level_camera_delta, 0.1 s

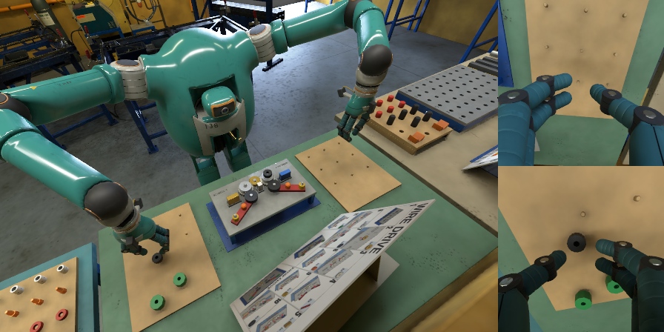R -304 583 247, -1 100 0, 97 1 25, 32, tips 0 -25 145, 12 24 147, -12 24 147. L 295 498 573, 1 100 0, 86 -1 50, 19, tips 0 19 145, 12 -18 147, -12 -18 147. Base. Camera 650, -5 74 67, 100 7 0

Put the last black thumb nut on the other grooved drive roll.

R494503496500494500499t500500500i500500500m500499500 L500501500500500500499t500499500i500501500m500500500 B500500500
